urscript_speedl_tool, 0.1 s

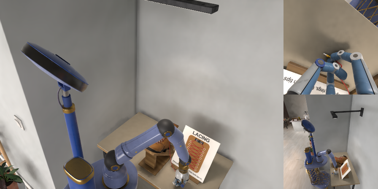R 288 1373 922, 0 100 0, -78 0 62, 14, tips 0 28 100, 8 3 133, -7 3 133. Base. Camera 2174, 1 57 82, 100 -2 0

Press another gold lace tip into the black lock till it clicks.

speedl(in_tool([0.000, -0.001, -0.025, 0.00, 0.00, 0.00]), a=5)
rq_move(255)
set_thumb([0.000, 0.000, 0.000])
set_index([0.000, 0.000, 0.000])
set_middle([0.000, 0.000, 0.000])
set_base([0.000, 0.000, 0.00])
